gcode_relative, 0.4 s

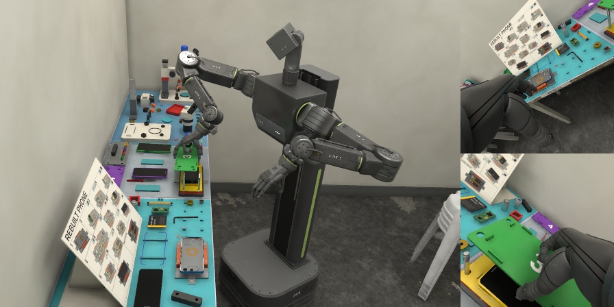R 439 -126 131, 9 15 -98, 92 -38 3, 54, tips 13 -4 104, 17 29 61, 4 96 105, -10 93 101, -16 28 52. L 386 323 206, 0 0 -100, -97 26 0, 81, tips 13 10 103, 18 -89 104, 3 -90 105, -11 -90 102, -24 -88 86. Base. Camera 1209 1215 1016, -52 -71 -48, -83 56 7

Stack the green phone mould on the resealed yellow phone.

T1 G91 G1 X-0.5 Y0.3 Z-0.6 A0.0 B0.0 C0.0 S39.1
